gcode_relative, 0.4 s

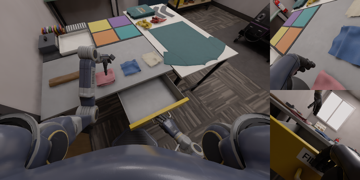R 225 -167 698, 46 34 -82, 69 45 57, 38, tips 15 20 124, 21 73 126, 4 73 125, -13 74 122, -27 76 109. L 572 195 873, 0 0 -100, -100 9 0, 96, tips 15 12 123, 21 -102 125, 4 -106 125, -12 -107 122, -28 -101 104. Base. Head 0 60. Camera 97 0 1371, 50 0 -87, 0 -100 0

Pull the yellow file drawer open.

T1 G91 G1 X0.2 Y0.3 Z0.0 A0.0 B0.0 C0.0 S39.1
T1 M100 (middle) -1.3 -0.7 -1.0
T2 G91 G1 X0.0 Y0.2 Z0.0
M100 (base) -0.1 2.2 0.7
